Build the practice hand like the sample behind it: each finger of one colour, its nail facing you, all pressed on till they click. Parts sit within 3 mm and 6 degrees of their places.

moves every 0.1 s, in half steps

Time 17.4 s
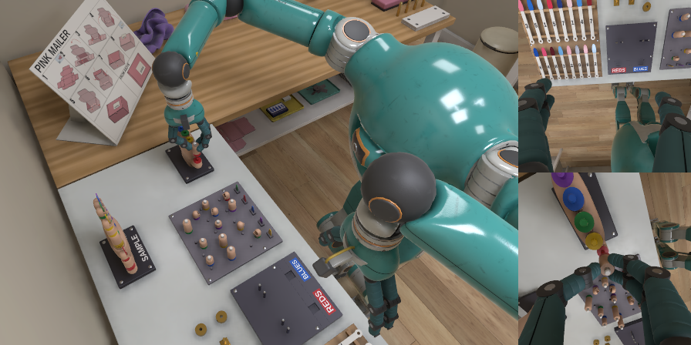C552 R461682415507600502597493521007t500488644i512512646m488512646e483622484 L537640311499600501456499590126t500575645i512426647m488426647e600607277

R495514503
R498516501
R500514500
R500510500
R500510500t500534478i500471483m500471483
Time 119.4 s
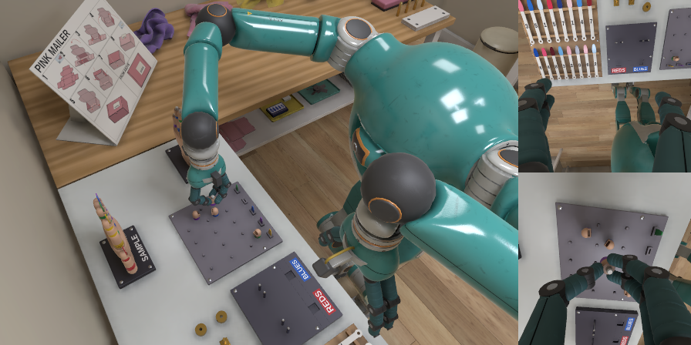C552 R475692381501600500574500567002t500491644i512511646m488510646e477624454 L537640310499600501456499590126t500575645i512426647m488426647e600607277

R470414563502490499500
R469418566502490499500e512458559
R466422570503490497500
R464424571503490497500
R463428575502490499500t500531479i500470482
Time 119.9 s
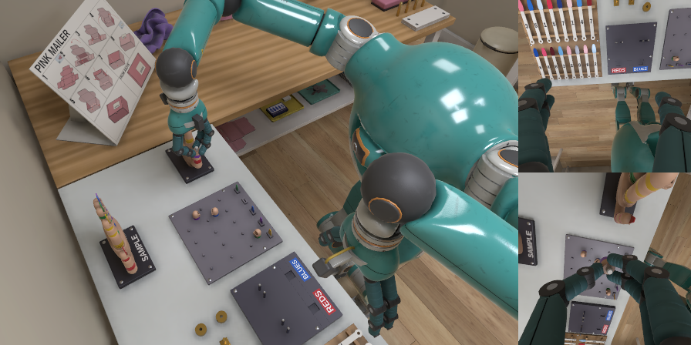C552 R466669399502600502567497574002t500491644i512511646m488510646e481614471 L537640310499600501456499590126t500575645i512426647m488426647e600607277

R462434579502490499500
R461438581503490497500
R460444585503490497500
R457454588502490499500
R455478588502490499500e518494542
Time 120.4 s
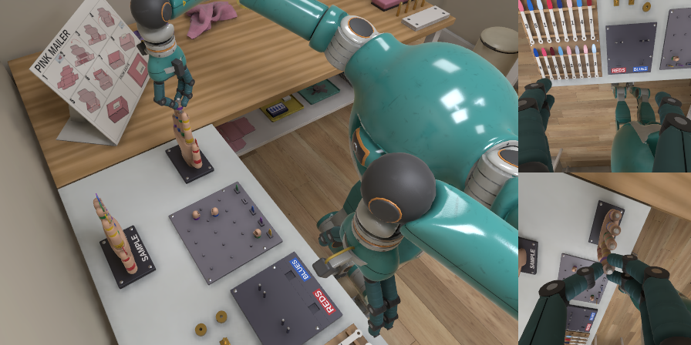C552 R453652425503600504559495581002t500491644i512511646m488510646e486611485 L537640311499600501456499590126t500575645i512426647m488426647e600607277

R458512586502492499500
R466540568502494499500
R483560537502496499500
R493560513
R500546502
